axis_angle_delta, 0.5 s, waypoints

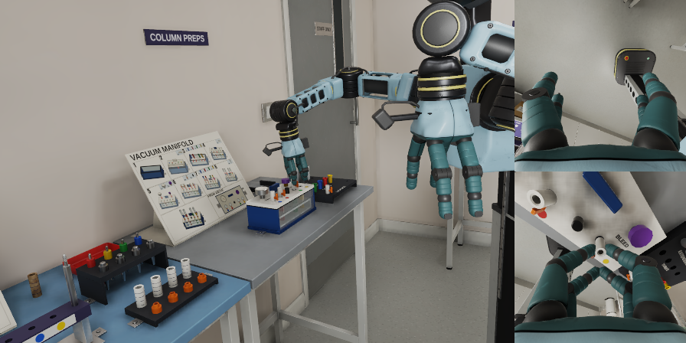R 466 -252 122, -14 -5 -99, 20 -98 2, 8, tips 19 -11 130, 19 13 130, -19 4 128, -19 -6 128. L 291 418 265, 0 0 -100, 0 -100 0, 112, tips 19 66 131, 19 -66 131, -19 -66 131, -19 66 131. Base. Camera 510 972 451, 7 -97 -23, -99 -5 -9

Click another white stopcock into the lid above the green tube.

right position: 0.0 0.0 -0.4; rotation: 0.19 -0.96 0.19 0.2; gripper: 0.0; thumb: 0.0 1.1 -0.5; index: 0.0 -1.9 -0.9; middle: 0.0 -1.3 -0.8; ring: 0.0 1.3 -0.7
left position: 0.0 0.0 0.0
base: 0.0 0.0 0.0
